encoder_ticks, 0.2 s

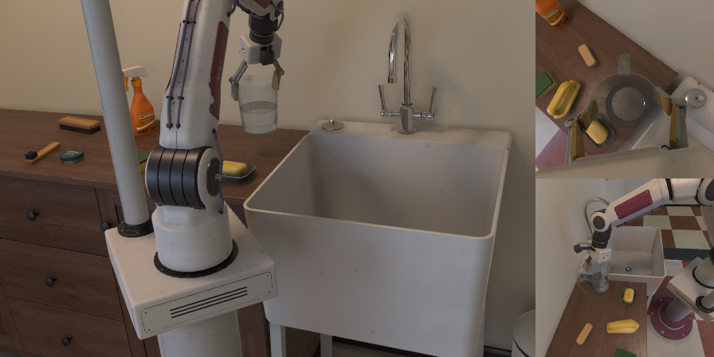R joints -50 32 83 21 50 -56, 372 544 459, -3 40 -92, 100 9 1, 115. Camera -205 -1055 988, 31 85 -43, 92 -38 -8
1476,2414,2988,2292,2614,1406,115

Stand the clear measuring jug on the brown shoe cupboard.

1431,2454,2986,2294,2563,1435,86
